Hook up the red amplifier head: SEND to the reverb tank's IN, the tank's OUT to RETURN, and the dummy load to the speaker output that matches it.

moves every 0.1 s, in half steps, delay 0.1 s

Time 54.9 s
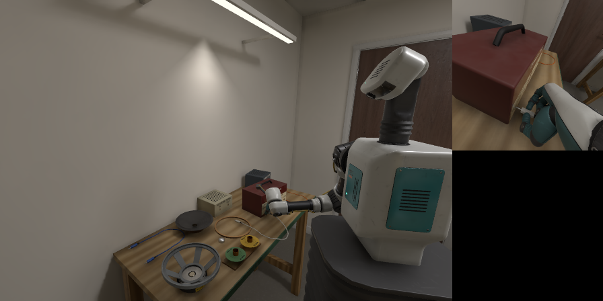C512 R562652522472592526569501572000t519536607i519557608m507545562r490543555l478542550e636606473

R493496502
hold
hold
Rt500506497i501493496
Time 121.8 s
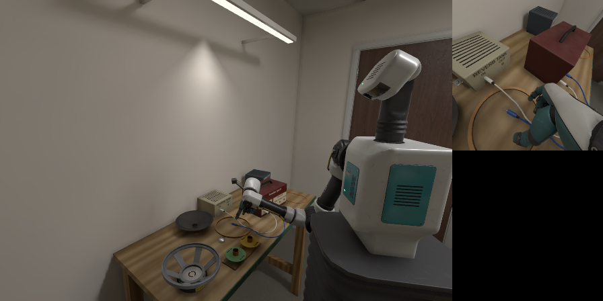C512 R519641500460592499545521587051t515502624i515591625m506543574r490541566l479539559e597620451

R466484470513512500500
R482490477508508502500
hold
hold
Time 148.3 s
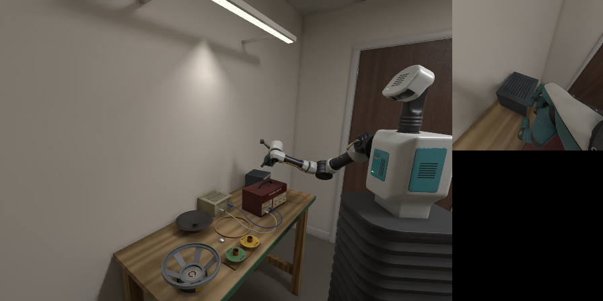C512 R566603598452586518545506589014t517527606i518567608m506543574r490540566l479539559e648592544

B477474506
B479476506
B481478505
B484481505
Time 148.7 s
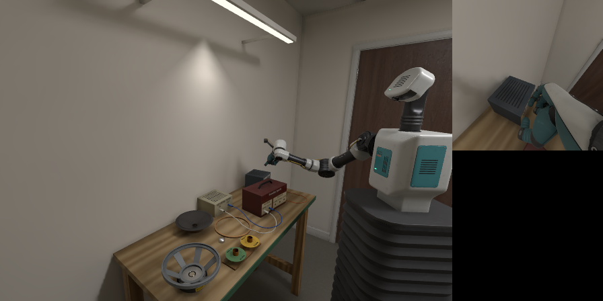C512 R573603606452586517544506590014t517527606i518567608m506543574r490540566l479539559e657592554

B487485504
B490488503
B493492502
B495495501
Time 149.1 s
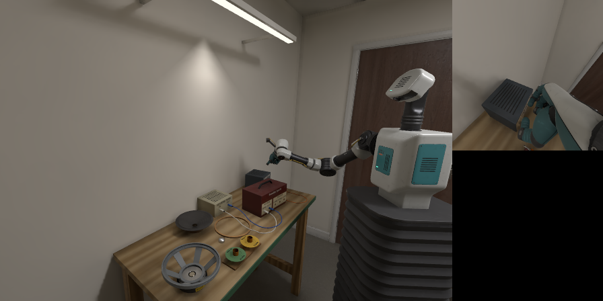C512 R577603610452586517543506590014t517527606i518567608m506543574r490540566l479539559e662592560

hold
hold
hold
hold
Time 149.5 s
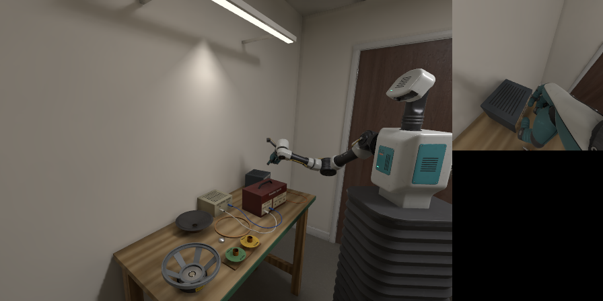C512 R578603611452586517543506590014t517527606i518567608m506543574r490540566l479539559e663592561

hold
hold
hold
hold
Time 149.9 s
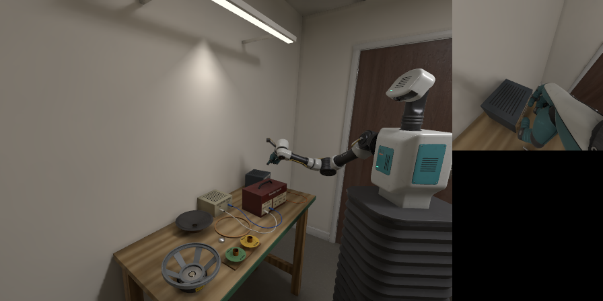C512 R578603611452586517543506590014t517527606i518567608m506543574r490540566l479539559e663592561

hold
R523528505502502494500
R548562513504504489500
R564582517505504485500
R565576515504500487500
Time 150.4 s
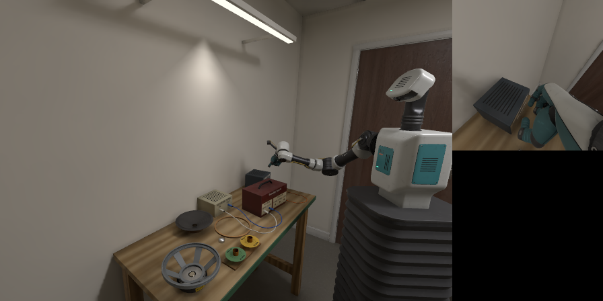C512 R582610612456588518544504590014t517527606i518567608m506543574r490540566l479539559e668592563

R565578513504496489500
R565576513505494491500
R565580513502492492500
R562576510498490493500
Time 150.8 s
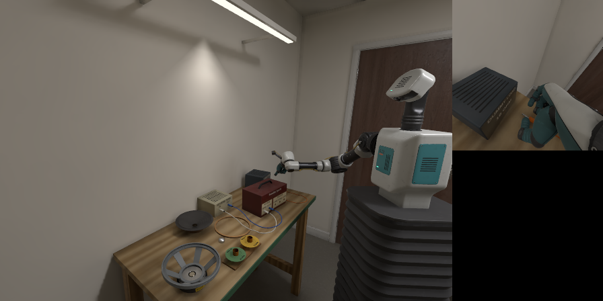C512 R596626616463591520543497590014t517527606i518567608m506543574r490540566l479539559e682589566

R554566507495492496500
R549556505495496496500
R539544502494498498500
R532534500494500498500
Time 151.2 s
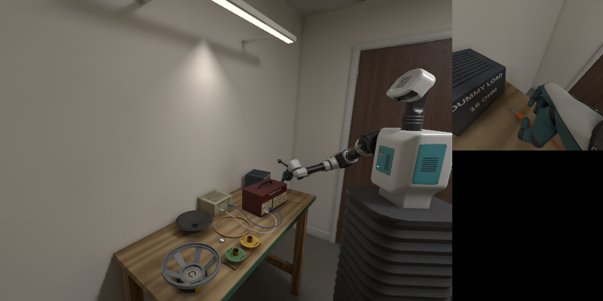C512 R607641617465592516538498593014t517527606i518567608m506543574r490540566l479539559e693582570

R517516499
hold
hold
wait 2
R499498497
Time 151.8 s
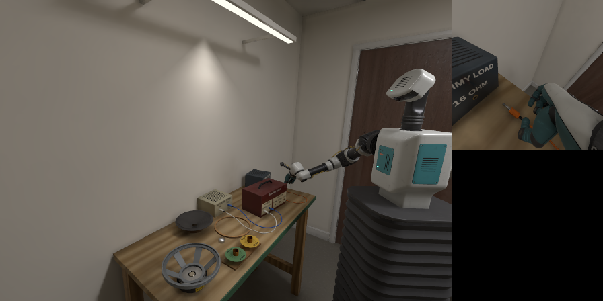C512 R612646618465593514538500593014t517527606i518567608m506543574r490540566l479539559e696580571

R497498497
hold
hold
hold
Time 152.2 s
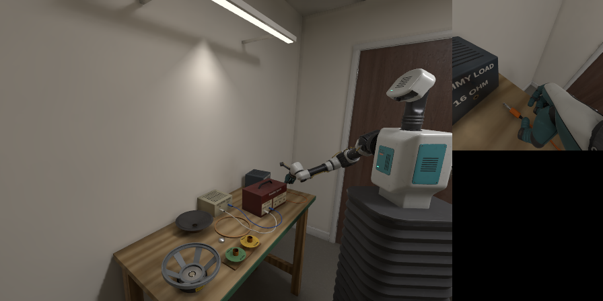C512 R611646617465593514538500593014t517527606i518567608m506543574r490540566l479539559e695581570

R493520508500498500500
R486542517502496501500
R482550515
R482540511502496501500
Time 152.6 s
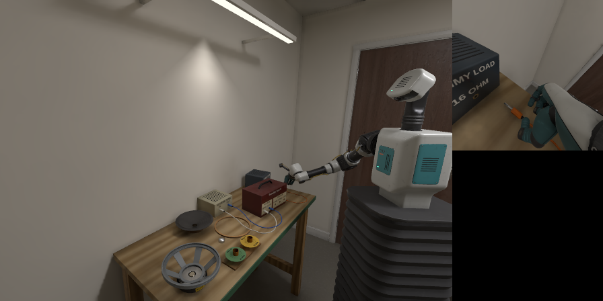C512 R610650619465593514537500593014t517527606i518567608m506543574r490540566l479539559e694588566

R486530506
R491524503
R493518502
R494514500500500500500
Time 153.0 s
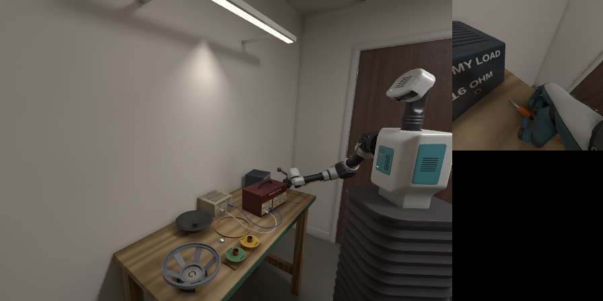C512 R607658621465593514535500594014t517527606i518567608m506543574r490540566l479539559e689597560

R496508499
hold
Ri499500500
Rt500504500i500495500
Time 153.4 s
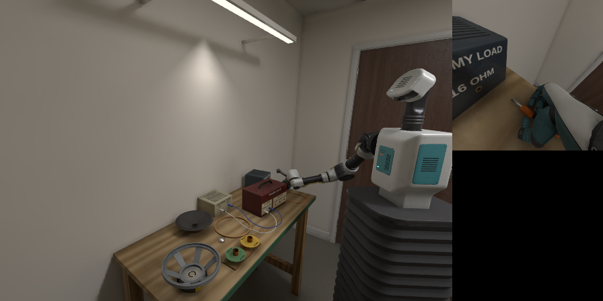C512 R606660622465593513535500594013t517527606i518567608m506543574r490540566l479539559e687599558

hold
Ri501495500
Rt500503500i501495500
Ri501495500
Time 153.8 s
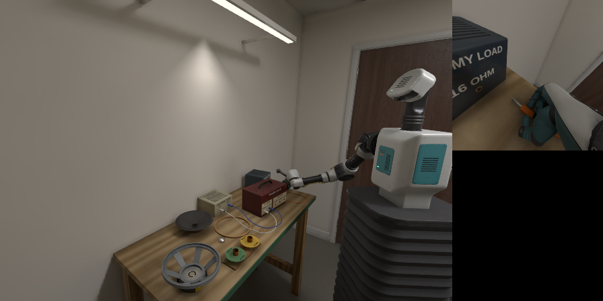C512 R606660622465593513535500594007t518531606i518562608m506543574r490540566l479539559e687599558

Ri500495500
Rt500499500i500499500
Rt500502499i500498498m500500498r500500499l500501499
Rt501505498i501496497m500500497r500500497l501500497
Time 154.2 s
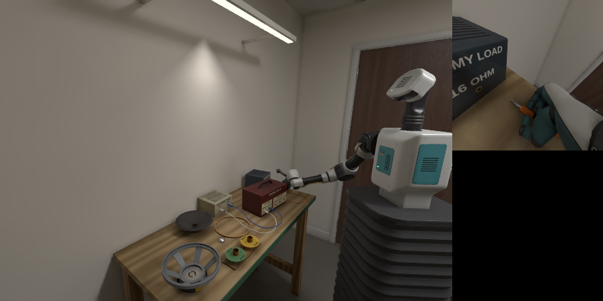C512 R606660622465593513535500594005t518531606i518559608m506543574r490540566l479539559e687599558

Rt500506498i501495497m500500497l501500497
Ri501494498m500500497r500500497l501501497
Rt499502499i500496499m500500497r500500497l501500498
Rt500501500m500500497r500500497l500500498
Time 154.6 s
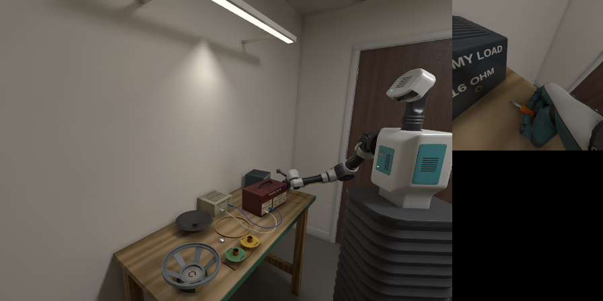C512 R606660622465593513535500594002t518534605i519558607m507543570r490540562l479540556e687599558

Rt500502499m500500497r500500497l500500498
Rt500503499i501495498m500500497l500501498
Rt500504498m500500497r500501498l500501498
Ri501494497m500500497r500501498
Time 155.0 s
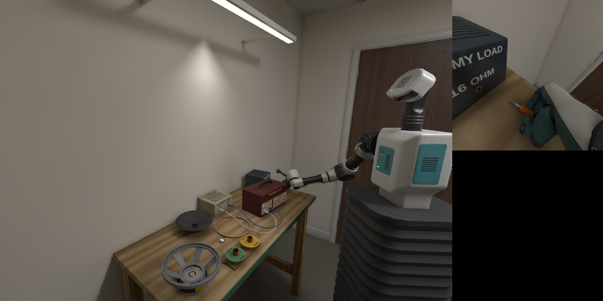C512 R606660622465593514535500594002t518534606i518558607m507543566r490540559l479540553e687599558

Rt500505498i501493497m500501498l500501499
Rm500501498r499501498l500501499
Rm500501499
Rr500501499
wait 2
R500486500503504499500t501508496i502491495r500501500
R501474503504508499500t501509495i502489494
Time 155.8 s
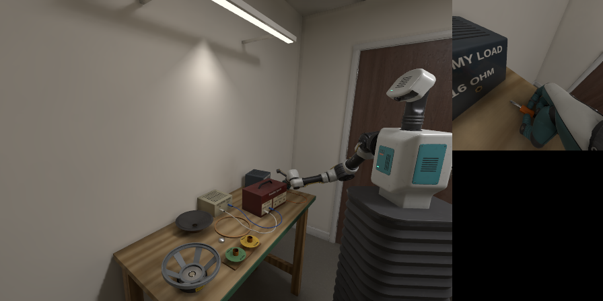C512 R606660622465593514535500594003t518534606i518558607m507545563r490542556l478541551e687599558

R500454506508512501500t501509496i502490495r499501499
R503440509511514499500t500505498i501493497
R504420514517518499500t501504499i501494498
R505406516521522500500
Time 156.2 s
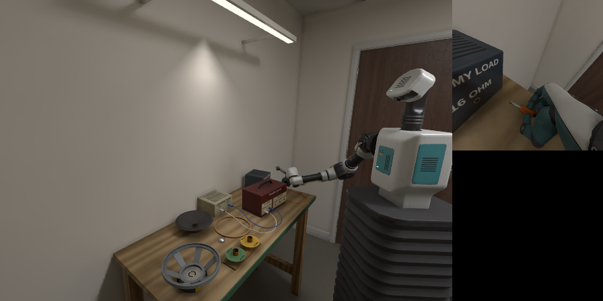C512 R607653624466592521542495591002t517534605i518558608m507545563r490543556l478541551e687597560

R506396519523526501500t501505498i501493497
R508392520523528501500t501506497i502492496
R509390518524528504500t501507496i502491495
R509392518525528506500t501509496i502490494
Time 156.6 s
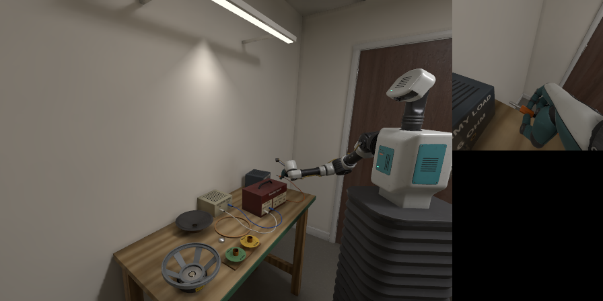C512 R609633628471587540557482580002t518534606i518558608m507545563r490543556l478541551e685591565

R506392519527526507500t501510496i502489494
R504390520525526508500t501511495i502488493
R504392520524524510500
R501392521524524512500t502509496i500490494
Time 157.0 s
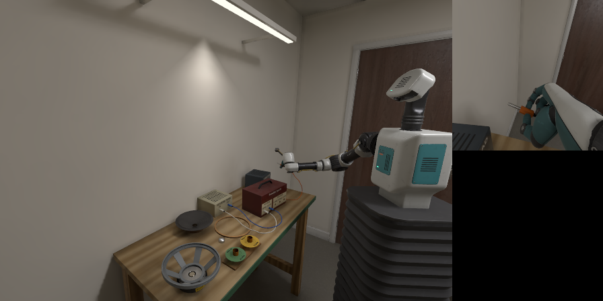C512 R610611633477577559571472564002t517534606i520557608m507545563r490543556l478541551e681587568

R499394523523522514500t502505498i500494497m500501499
R496392524520520515500t502504498i501495497
R496392526520518517500
R496392524517516518500t501504498
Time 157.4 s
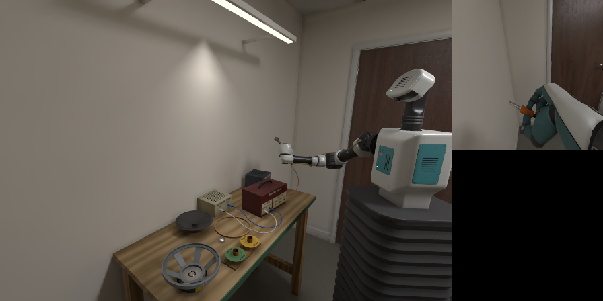C512 R610589639480565573583471548003t518534606i518558608m507546562r490543556l478541551e674584569

R499394523515516519500
R501392521514516521500
R504390520512516523500
R505390518509516524500
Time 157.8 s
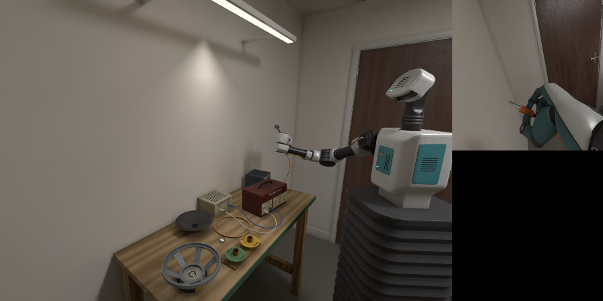C512 R610567645481554582591478535003t518534606i519558608m507546562r490543556l478541551e664579570

R508392515507516523500
R508400513507514523500t501505498i501493496
R511414510506510521500
R512430508503508518500t501506498i501492496m500499501
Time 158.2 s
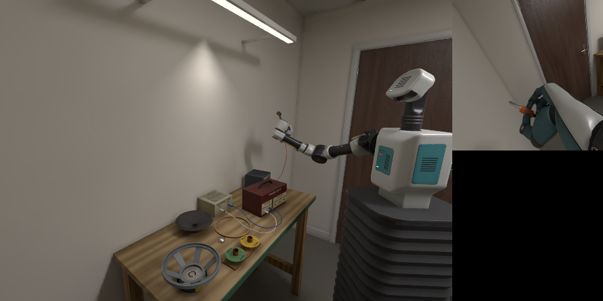C512 R611546649482547587597492524003t518534606i519558608m507546562r490543556l478541551e652572569

R510458503t501507497i501491495
R504482499501502504500t501504498i501494497
R501496496502500501500
hold
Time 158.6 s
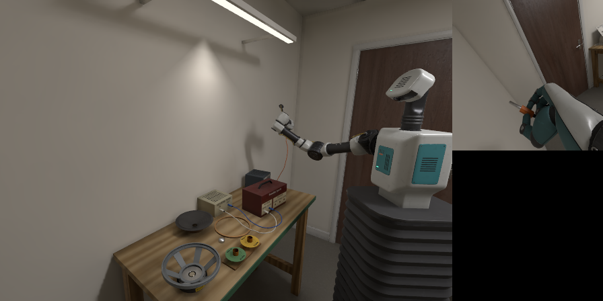C512 R613537650482545588598500520002t518534606i518558608m507545563r490543556l478541551e647568569

hold
hold
hold
R504496495
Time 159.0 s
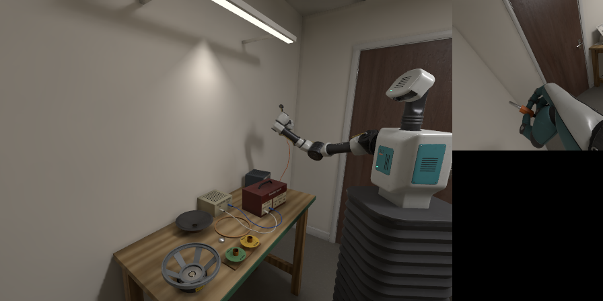C512 R613537650482544588598500520003t518534606i519558608m507545563r490543556l478541551e647568569

hold
hold
hold
hold
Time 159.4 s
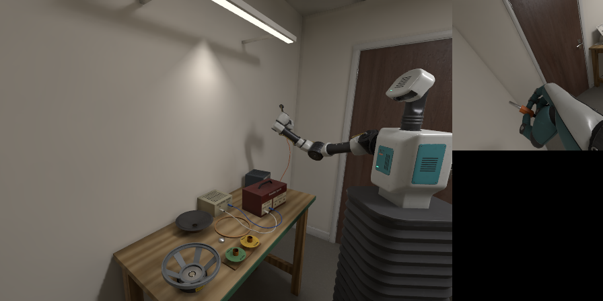C512 R613537650482544588598500520003t518534606i519558608m507545563r490543556l478541551e648568569

hold
R503500484512504495500
R505506472525506489500
R505514459535506484500
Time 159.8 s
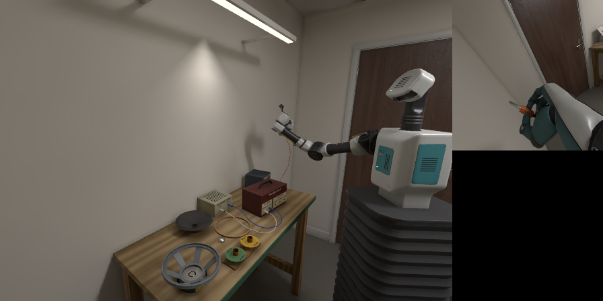C512 R613537649483542589598498520003t518534606i519558608m507545563r490543556l478541551e648569569

R508518450540506481500
R508526435549504480500
R508534425553502479500t501505498i501493496
R508546416555494480500t501506498i501492496
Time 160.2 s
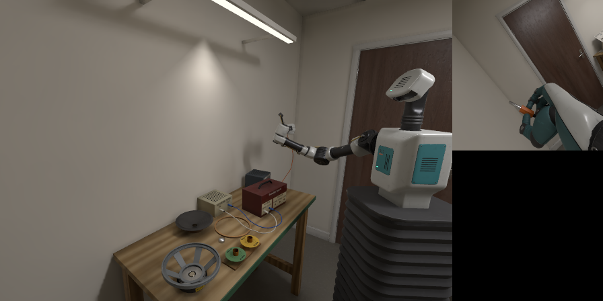C512 R614541640490518598597481513003t518534606i519558608m507545563r490543556l478541551e659578570

R509558413551488479500t501507497i501491495
R513568414542482480500t501509496i501490494
R514576418531480483500i502489494
R516582425519476485500t502511495i503488493
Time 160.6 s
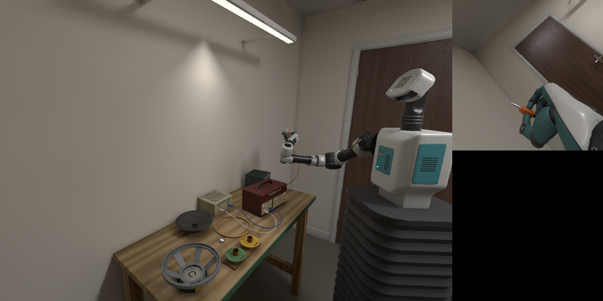C512 R616551623483485597592463510002t518534606i518557608m507545563r490543556l478541551e676585569

R518586430506476487500
R521586435495476490500
R524584438486478491500
R526584439475478492500
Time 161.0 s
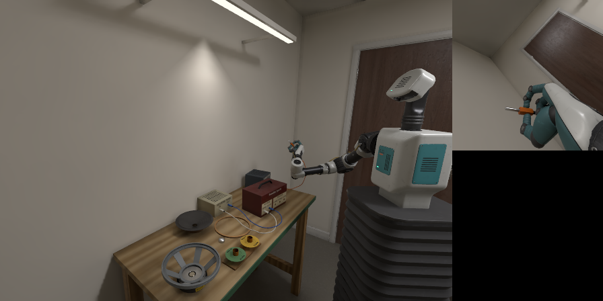C512 R619568609466481592586454522001t517534606i526556608m507545563r490543556l478541551e690591565

R526584439466480493500
R525582441457484497500t504509496
R524580440451488497500t504506497i493493495m500501499
R517580440444490499500t504505498i493495496
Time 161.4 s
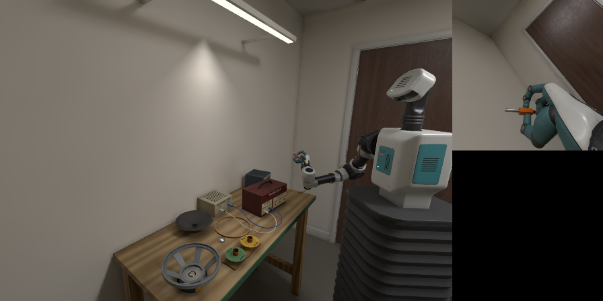C512 R624587597453503588579458544000t517535606i527555608m507545563r490543556l478541551e702598556

R511582439439490499500t503504498
R503580440439490499500i501494497
R497578438439490499500t501506497i502493496
R489578437441492500500t501508496i502492495
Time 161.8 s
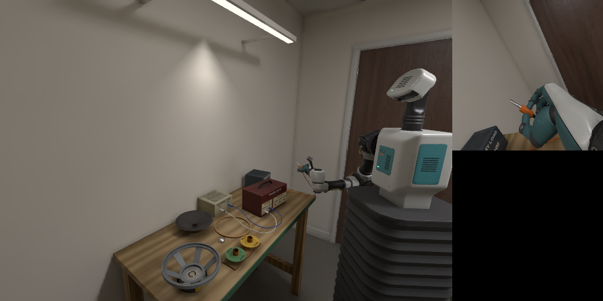C512 R626605584447537576576480562003t519534606i518558608m507546562r490543556l478541551e708607541

R483578436442492498500t501506497i501493496
R477576434444490497500t501508497i501492496
R473576434445490495500t501509496i501491495
R470576438447490495500t501510495i501490494
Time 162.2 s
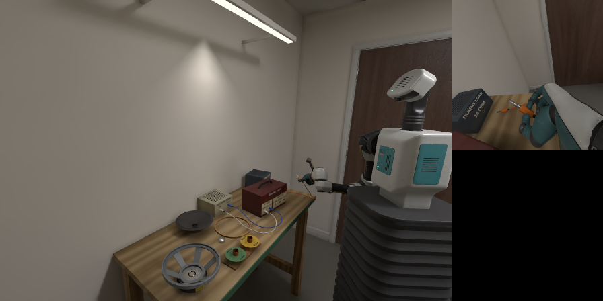C512 R623622571443564552572507569003t519534606i519558608m507546562r490543556l478541551e707615527

R465578440449490494500t501511495i501489494
R465574445454490492500
R465566451461492491500
R471552459469494492500
